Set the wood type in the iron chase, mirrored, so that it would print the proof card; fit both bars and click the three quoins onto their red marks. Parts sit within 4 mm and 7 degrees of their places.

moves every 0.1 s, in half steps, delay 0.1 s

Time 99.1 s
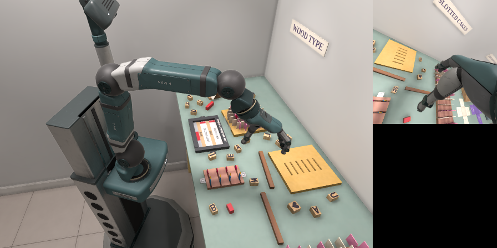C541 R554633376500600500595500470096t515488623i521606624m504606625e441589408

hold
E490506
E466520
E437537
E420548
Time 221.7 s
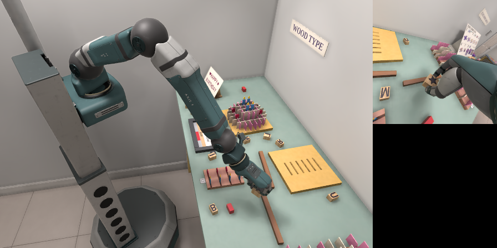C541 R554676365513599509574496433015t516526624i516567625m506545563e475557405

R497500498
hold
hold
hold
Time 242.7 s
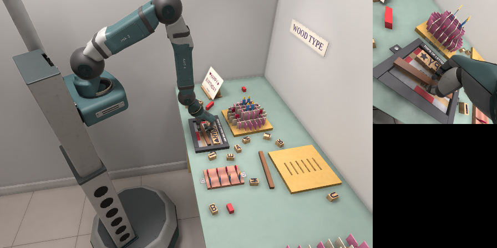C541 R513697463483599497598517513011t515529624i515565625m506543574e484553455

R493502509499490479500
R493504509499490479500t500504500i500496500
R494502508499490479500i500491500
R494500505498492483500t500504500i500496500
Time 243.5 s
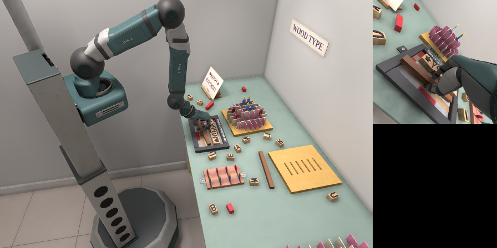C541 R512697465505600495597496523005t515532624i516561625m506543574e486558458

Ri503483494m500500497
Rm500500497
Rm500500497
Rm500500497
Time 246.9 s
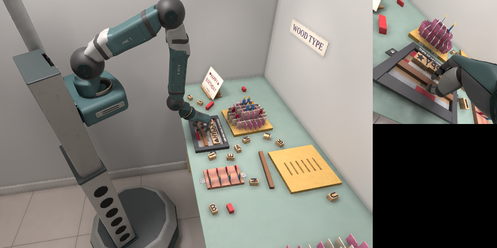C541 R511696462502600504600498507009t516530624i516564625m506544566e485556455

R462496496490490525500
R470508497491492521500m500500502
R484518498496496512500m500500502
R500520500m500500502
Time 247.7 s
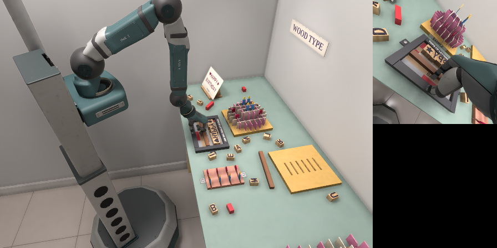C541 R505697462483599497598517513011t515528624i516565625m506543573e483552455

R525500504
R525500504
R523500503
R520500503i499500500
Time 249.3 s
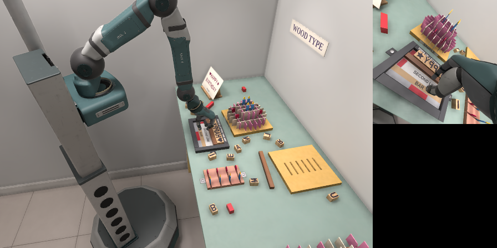C541 R514688460484599499598516509011t515528624i515565625m506543574e480546453

R526458424506532495500t500493500i500507500
R527472417506534492500t500490500i500510500
R525482413506534492500
R520486409506534492500
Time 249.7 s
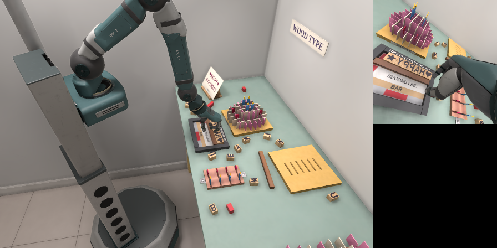C541 R520680444490599507598511486022t515521624i515572625m506543574e475539443

R516490408506534492500
R511494407506534489500
R508496405506534489500
R503498401505534491500
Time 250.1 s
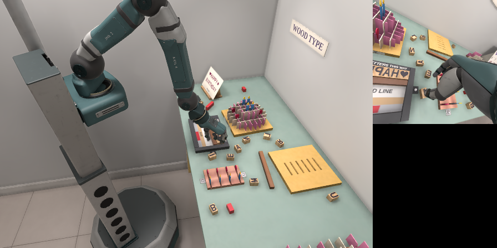C541 R523678426499599514592506461026t515519624i515575625m506543574e474539432

R499498400505534491500
R493500401505534491500
R491502401506534489500
R486504401504534488500
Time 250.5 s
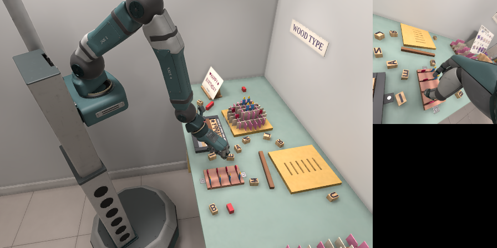C541 R524678405510598517580503440026t515518624i515575625m506543574e472541421

R481504397504534488500
R476508398503534490500
R472510399503534490500
R466514400504534488500
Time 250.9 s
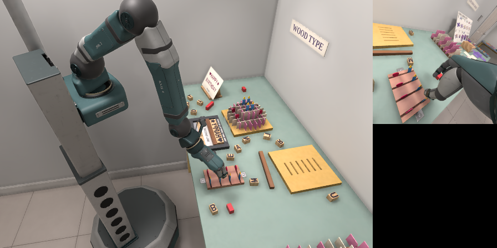C541 R521679384522596516562499422026t515518624i515575625m506543574e469544410

R462520402501534488500
R463530408501530488500
R464538419500526490500
R473538446501518493500
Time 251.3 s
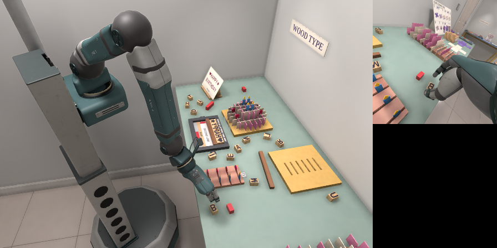C541 R514684365534593512542497409026t515518624i515575625m506543574e466550398

R484532472500510497500
R491518488
hold
hold
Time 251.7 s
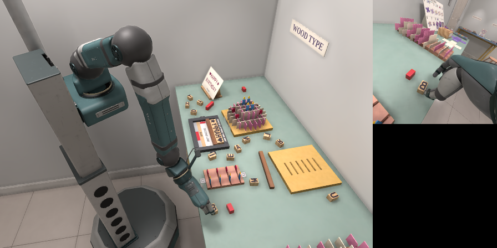C541 R511690359536593510536496407026t515518624i515575625m506543574e465557392

hold
R509506505501500498500
R518514509
R520528510501498498500
R514538508500498497500t500504500i500496500
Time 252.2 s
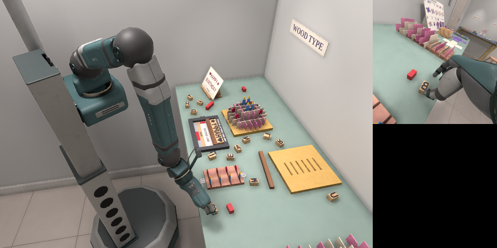C541 R513691360537592511536496407026t515518624i515575625m506543574e466559392

R506534505500500497500
R502522501t500504500i500496500
hold
R500502500t501507499i501493499m500500498
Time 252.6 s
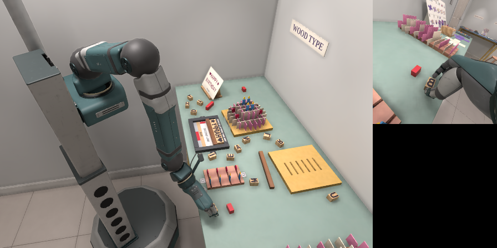C541 R515698361538592511536496407020t515522624i515571625m506543574e469565392

R500502500t500501500i500498500m500501500
R500504500t501507499i501492499m500500498
R502504501498494506500t501514497i502486496m500500497
R502502501496488512500t501516496i502484495
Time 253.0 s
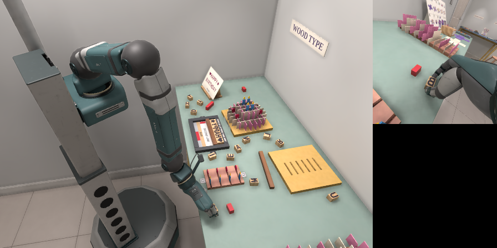C541 R515698361538592511536496407017t515525624i516568625m506544573e469566391

R503500500492480517500t501514497i501487497m500500497
R504498501490476520500t500511498i500490498m500500497
R506498502488472521500t500510498i500491498m500500497
R506498502486470522500t500507499i501493499m500500497
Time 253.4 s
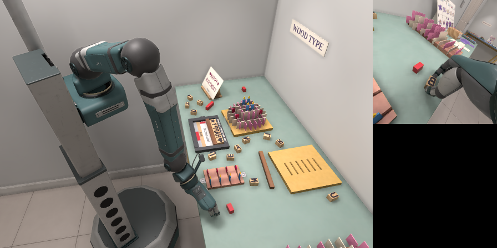C541 R515699361526596510549496413015t516526624i515567625m507544569e469564392

R504500501485470519500t500504499i501495499m500500497
R503500502484470518500t500503499i501497499m500501498
R503500502484470518500t500502500
R503500502485470516500t500502500i500499500m500500502
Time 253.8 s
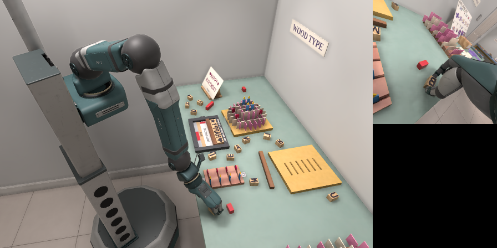C541 R515699361510599503567496426016t515525624i515568625m507544565e470563394

R505500504483470515500t500501500m500500503
R504500505482470514500i500499500m500500503
R502500504484474511500m500500503
R500502503487480507500i500499500
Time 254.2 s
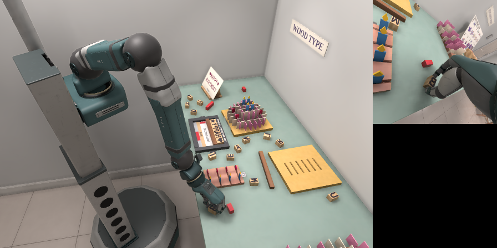C541 R516699361499600492583496444017t515524624i515569625m507544568e470563395

Rt500501500m500500502
Rm500500502
R500500500500500500500
Rt501505499i501495499
Rt501511497i501489497m500500499
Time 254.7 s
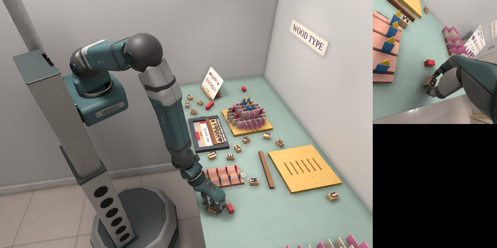C541 R516699361497599485588496452018t515524624i515569625m507544571e471563395

Rt501517495i502483495m500500497
Rt501517496i502483495
R500494500t501517496m500500497
R502486501m500500497
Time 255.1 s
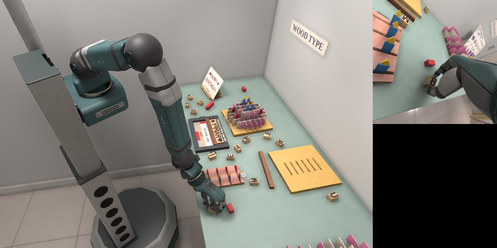C541 R516699361497599485588496452015t515526624i515567625m507544569e471563395

R502472504m500500497
R501454508500498500500
R503450512m500501497
R506458515500496500500
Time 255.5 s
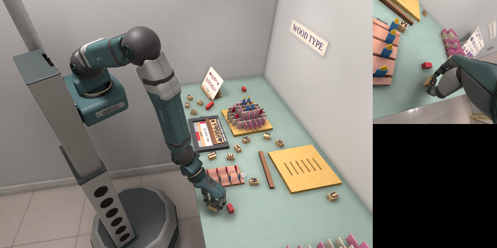C541 R516693362497599485588496452015t515526624i515567625m507544565e470558397

R506476512
R502490507
hold
hold
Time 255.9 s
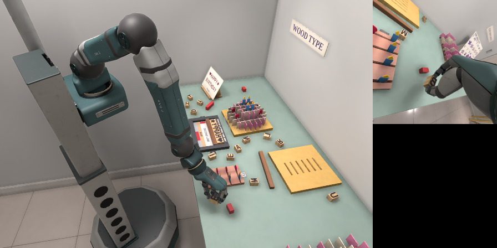C541 R517687365497599485589496454015t515526624i515567625m507545563e468552400

hold
R502486504498498499500
R506470515498496499500
R514458544498492496500
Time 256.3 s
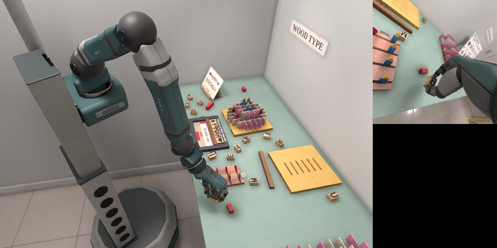C541 R517685365498599485589495455015t515526624i515567625m507545563e468551400

R521456574496486495500
R523464597496480495500
R523476607496478495500
R520486612498476493500
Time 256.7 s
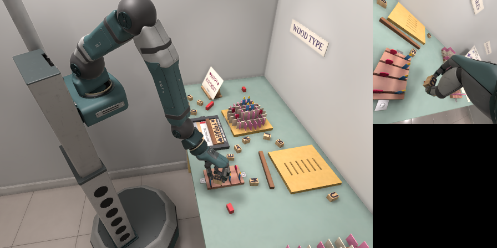C541 R521677378503598483593491464015t515526624i515567625m507545563e468544409

R516492614496476492500
R509498616496476492500
R505500618499476492500
R498504620499474492500
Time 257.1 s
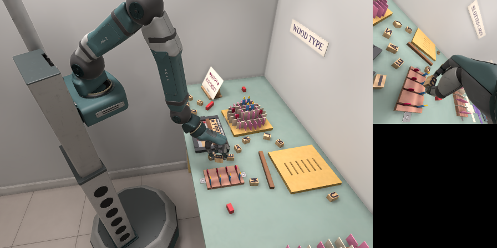C541 R524675405512597481597484483015t515526624i515567625m507545563e472541420

R492508618499474492500
R484514615499474492500
R480522611499474492500
R477536601502476491500
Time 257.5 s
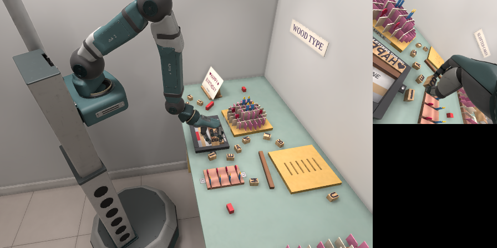C541 R522677429522596483598478502015t515526624i515567625m507545563e477543433

R478548587502480494500
R484548556501486496500
R492538527
R497522510
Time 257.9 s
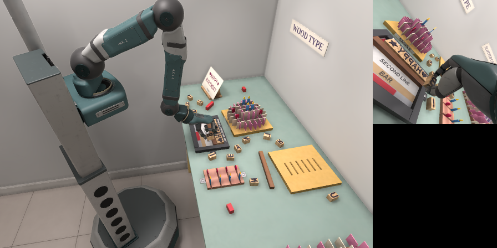C541 R518685443528595486596474514015t515526624i515567625m507545563e485554442

hold
hold
R500498500500500500500
hold
R500500500
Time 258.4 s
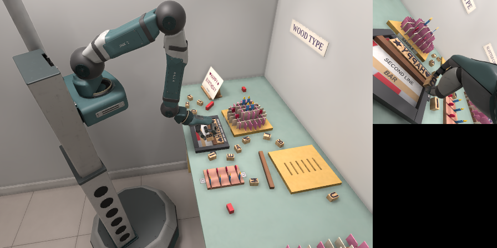C541 R518688444528595486595474514015t515526624i515567625m507545563e486557443

R497504500
R494508501499498502500
R494516501
R496524499497498500500
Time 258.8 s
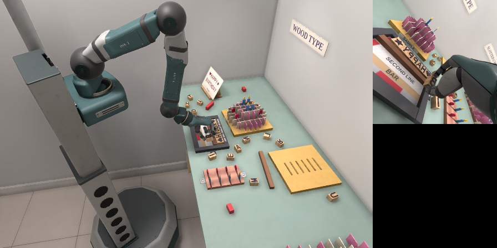C541 R517689444527595486596475515015t515526624i515567625m507545563e487558443

R497526498
R498522499
R498520499
R501516498
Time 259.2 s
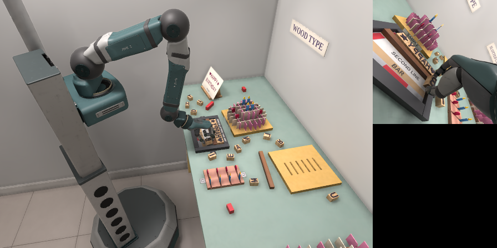C541 R517694444528595485595475516015t515526624i515567625m507545563e489563443

R502510497
R504506495500502500500
R504504495
hold
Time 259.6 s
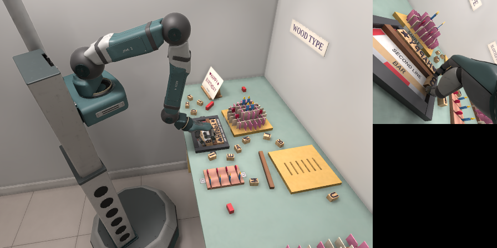C541 R517696444528595485596475515015t515526624i515567625m507545563e490566443

hold
hold
Rt500508498i501491498
R502500501t500499500i500499500
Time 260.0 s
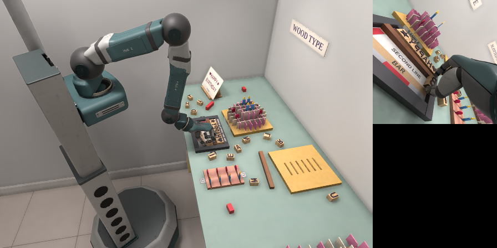C541 R518697443527595485596475515015t515526624i515568625m507545563e490566443

Rt500498500i500502500
R504500501t500497500i500504500
Rt500497500i500504500
R503498500i500502500
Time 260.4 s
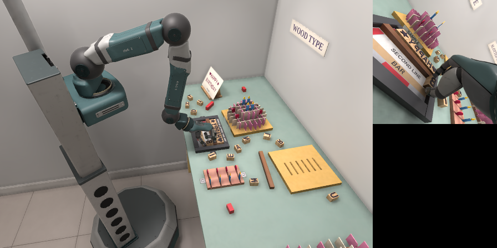C541 R518697443528595485596475515020t515523624i515571625m507545563e490566443

R500496500t500498500i500501500m500499504
R500494500i500501500m500499506
R500486500t500499500m500500506
R502476494496498502500m499500506
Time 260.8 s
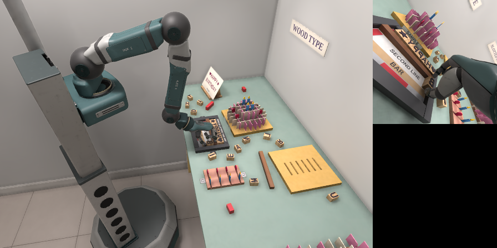C541 R518696443527595485596475515022t515521624i515573625m507544568e489565443

R504474478488496506500i500501500m499500505
R505478461479492507500
R507486449474490510500m500500502
R507492445473488512500
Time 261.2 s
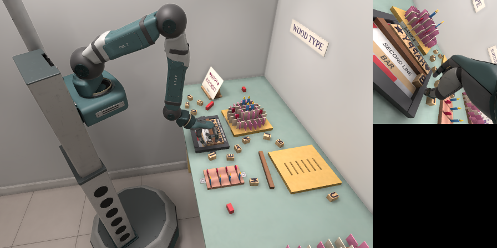C541 R519691437525594476596480522023t515521624i515574625m506544573e487559440

R505496445473488512500m500500501
R502498448476488512500
R501500460483492509500
R501500473489494504500
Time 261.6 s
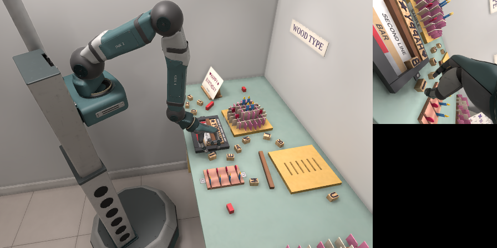C541 R520690426519590461594494532023t515521624i515574625m506543574e484555434

R500500487
R499500494499500502500
hold
R500498500500500500500
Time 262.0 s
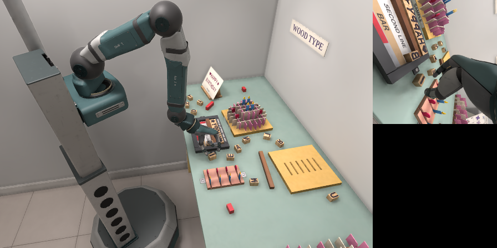C541 R520690423519589458594496534023t515521624i515574625m506543574e484554432

R499500502
R501508506500498500500
R500518510
R500528510500498500500
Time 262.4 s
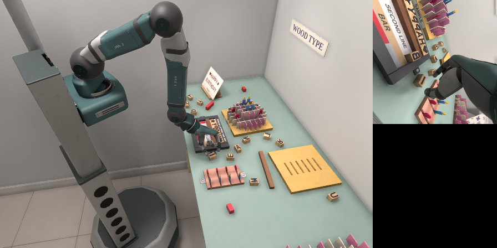C541 R520691424519589458594496535023t515521624i515574625m506543574e484555432

R499536504t500503500i500496500
R500530503t501504500i501496500
R499518502t500503500i500496500
R499508502t500505499i500495499
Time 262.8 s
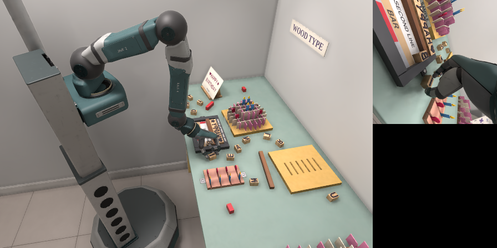C541 R520697425519589459593496536019t515523624i515571625m506543574e487561433

Rt500499500i499500500
R502502501t501506499i501494499m500500499
R502504501t501512497i502487497m500500497
R501502498504504501500t501517496i502483496
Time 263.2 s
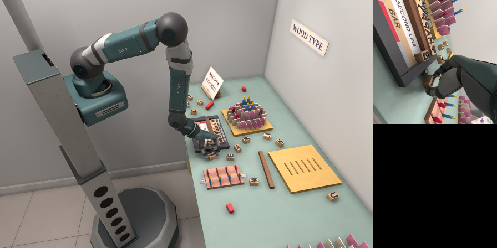C541 R520698425519589459593496536016t515525624i515569625m506543573e488563433

R501500498510512503500t501514497i501486497m500500497
R502500497518518506500t501512497i501488497m500500497
R502500497522524507500t501509498i501491498m500500497
R501500496525528504500t502506499i501494499m500500497
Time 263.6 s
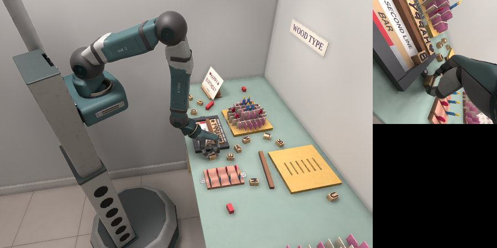C541 R520698425514592464596496528015t514526624i515568625m506544570e487561432

R502500494525530504500t502504499i501496499m500500497
R504500495523530503500t501503500i501497500m500500497
R502498497523528500500t500502500i500498500m500501499
R500498497520524500500t500501500m500500501
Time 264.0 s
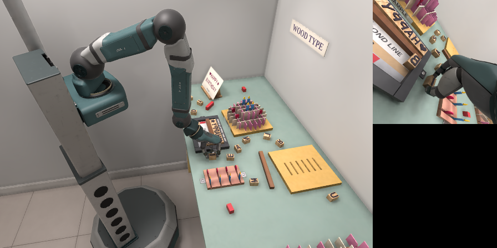C541 R520699425505598481600496504016t516525624i516569625m506544565e486560430

R500500497516520499500i500499499m500500503
R500500497508512499500t500501500m500500503
Rm500500503
Rt499500500i500499500m500500503
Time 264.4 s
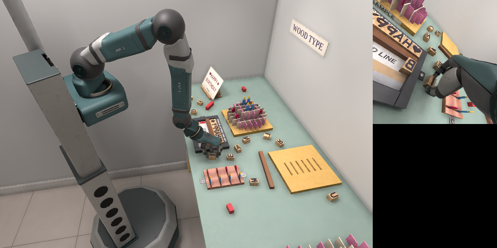C541 R520699425504599490599496491017t516525624i515569625m506544568e486559429

Rt500504499i500496499
Rt500510498i501490498m500500499
Rt501516496i502484496m500500497
Rt501517496i502483496
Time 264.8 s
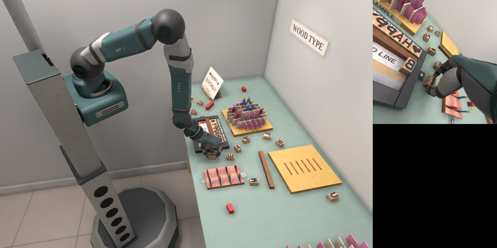C541 R520699425504599490600496491015t515526624i515568625m506544569e485559429

Rt502517495m500500497
R500490500m500500497
R500478503m500500497
R499462517500496497500m500501498
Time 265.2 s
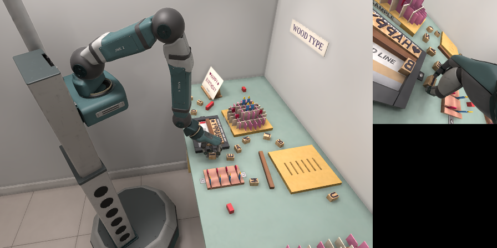C541 R520698425504599490600496491014t515527624i515568625m506544566e485558429

R499452530498492493500
R496462538497490490500
R497478536499492492500
R500492523499494494500
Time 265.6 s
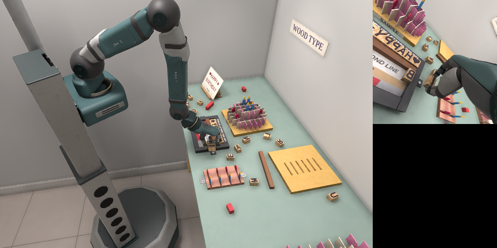C541 R520689431509599489599490497015t516527624i515568625m506544564e483552433

R500498510t501516496i503483495m500501499
hold
hold
R501492506
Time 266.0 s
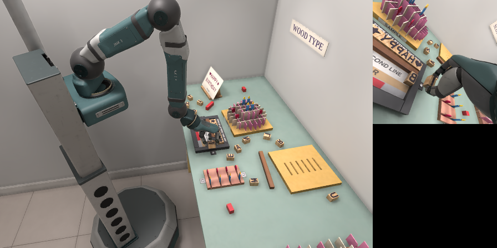C541 R520688433511599489599489499015t515527624i516568625m506545563e483551435

R499484514501498498500
R496482535499492492500
R491486554498486486500
R488496564498484483500
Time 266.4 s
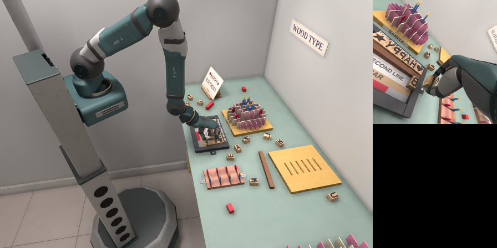C541 R519685438516598489599485503015t515526624i516568625m506545563e482549438

R488506564501484483500
R492514547500488487500
R495516526501492493500
R496510512
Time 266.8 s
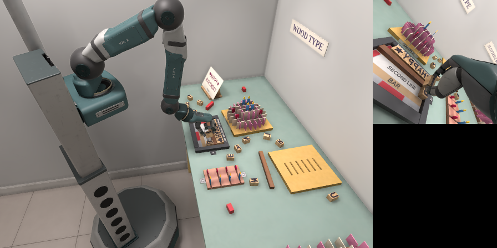C541 R518687449527596491596475513015t515526624i516568625m506545563e485554446

R499504504
hold
R500500500
R498500499
R497506498502502501500
